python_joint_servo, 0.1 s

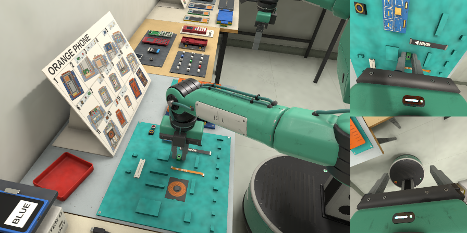R joints 92 36 -79 124 97 -99 88, 439 -104 959, 0 0 -100, 0 -100 0, 110. L joints 103 69 -117 98 93 -75 -53, 561 468 820, 0 -1 -100, -99 -16 0, 17. Torso joints 537. Base. Camera 423 982 1406, 23 -73 -64, -94 -34 6
right.servo_j([1.597, 0.629, -1.385, 2.158, 1.699, -1.727, 1.540])
right.gripper.move(0.110)
left.servo_j([1.805, 1.198, -2.042, 1.705, 1.624, -1.302, -0.933])
left.gripper.move(0.017)
torso.move(0.537)
base.move(0.000, 0.000, 0.000)

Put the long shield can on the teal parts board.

left.servo_j([1.810, 1.199, -2.038, 1.709, 1.626, -1.310, -0.930])
